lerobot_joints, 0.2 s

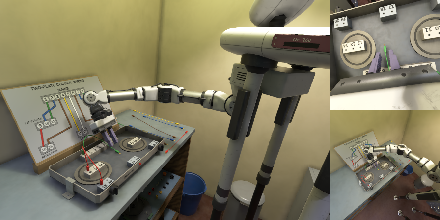R joints -25 86 -90 60 113 -108 56, 520 469 72, -46 -30 -84, -54 84 0, 23. Torso joints 672. Base. Camera -231 710 539, 77 -53 -35, -53 -84 9
{"j1.pos": -24.6, "j2.pos": 85.8, "j3.pos": -90.3, "j4.pos": 59.5, "j5.pos": 113.3, "j6.pos": -107.9, "j7.pos": 55.5, "grip.pos": 21, "t1.pos": 672.2, "forward.pos": 0.0, "left.pos": 0.0, "turn_left.pos": 0.0}

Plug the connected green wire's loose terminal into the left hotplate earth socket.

{"j1.pos": -23.3, "j2.pos": 85.7, "j3.pos": -91.6, "j4.pos": 63.1, "j5.pos": 112.9, "j6.pos": -105.4, "j7.pos": 56.9, "grip.pos": 21, "t1.pos": 672.1, "forward.pos": -0.2, "left.pos": 0.1, "turn_left.pos": 0.0}
